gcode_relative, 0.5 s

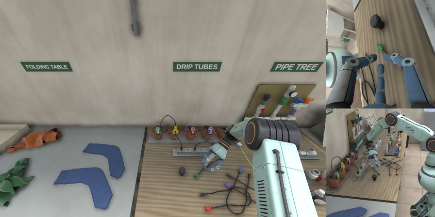R 436 -39 877, -43 64 -64, 36 -53 -77, 21, tips 0 -18 147, 16 9 146, -15 9 146. Base. Camera 60 210 1550, 82 0 -58, 0 -100 0

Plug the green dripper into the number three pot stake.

G91 G1 X-12.6 Y32.7 Z-20.2 A-2.9 B-2.3 C3.4 S20.7
